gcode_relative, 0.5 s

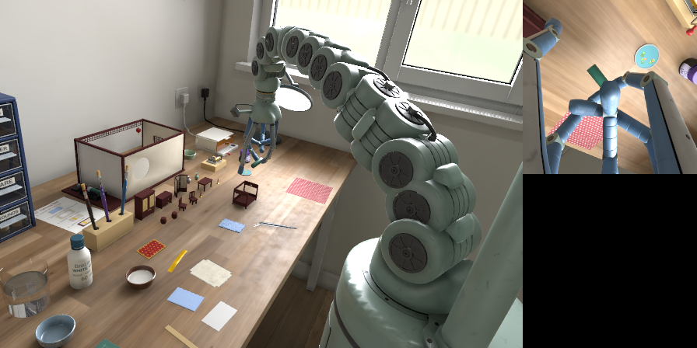R 500 -429 90, 0 -15 -99, -20 -97 15, 104, tips 0 -100 191, 11 -4 193, -21 -28 140, 23 -32 116, -10 -3 193. Camera 115 545 523, 33 -85 -42, -90 -41 13

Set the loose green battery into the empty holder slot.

G91 G1 X-10.9 Y3.7 Z-21.1 A7.2 B-4.0 C-47.2 S105.1
